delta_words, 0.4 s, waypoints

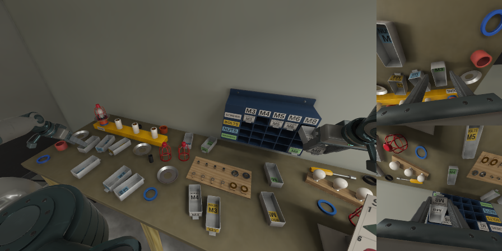R 466 375 405, 17 81 56, -96 0 28, 51. L -623 562 650, 14 87 48, -96 0 27, 68. Base. Head 38 34. Camera 630, 0 56 83, 100 0 0

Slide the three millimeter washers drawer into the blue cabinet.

R right 7 down 5 away 6 tipaway 0 close 11 L down 41 B500500500
